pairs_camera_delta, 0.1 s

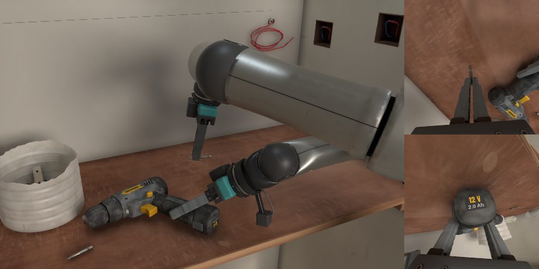R -37 154 798, -75 46 47, -50 7 -86, 45. L -13 45 922, -18 87 46, 7 47 -88, 4. Camera 1251, 0 -92 -39

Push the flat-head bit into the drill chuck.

R: position x=+0 y=+0 z=+0 rotation rx=-0.1 ry=-0.2 rz=+0.0 grip=-10 | L: position x=-44 y=+10 z=-45 rotation rx=+1.0 ry=-7.5 rz=-2.8 grip=-4
